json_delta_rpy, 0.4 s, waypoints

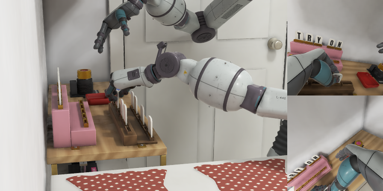R 676 -154 261, 20 73 -65, 70 -57 -43, 119, tips 21 -14 152, 30 130 154, 6 130 155. L 671 -5 94, 21 -71 -67, -97 -21 -8, 2, tips 22 -45 154, 30 -67 156, 5 -68 156. Base. Camera 791 1537 482, -13 -96 -25, -99 14 -1

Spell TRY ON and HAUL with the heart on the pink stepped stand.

{"right": {"position": {"x": 0.3, "y": -0.3, "z": -0.2}, "thumb": {"thumb_x": 0.0, "thumb_y": 0.1, "thumb_z": 0.0}, "index": {"index_x": 0.0, "index_y": -0.1, "index_z": 0.0}}, "left": {"position": {"x": 0.1, "y": 0.0, "z": 15.8}, "rotation": {"roll": 0.0, "pitch": 0.1, "yaw": 0.0}, "grip": 0.00, "thumb": {"thumb_x": 1.0, "thumb_y": -15.1, "thumb_z": -6.1}, "index": {"index_x": 0.0, "index_y": 7.2, "index_z": -4.3}, "middle": {"middle_x": 1.0, "middle_y": 3.9, "middle_z": -3.3}}}
